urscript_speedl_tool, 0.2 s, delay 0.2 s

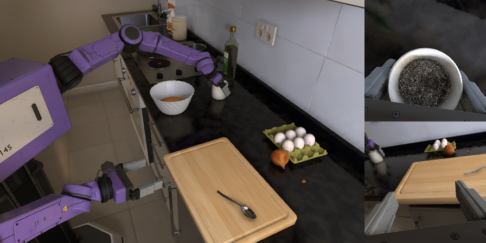R -110 568 518, 82 17 55, 56 0 -83, 94. L 184 628 1138, 48 83 28, 51 0 -86, 94. Camera 671, -1 59 81, 100 2 0

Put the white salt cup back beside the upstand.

speedl(in_tool([0.000, 0.000, 0.000, 0.00, 0.00, 0.00]), a=5) # right
rq_move(0) # right
speedl(in_tool([0.024, 0.003, -0.177, 0.00, 0.00, 0.00]), a=5) # left
rq_move(0) # left
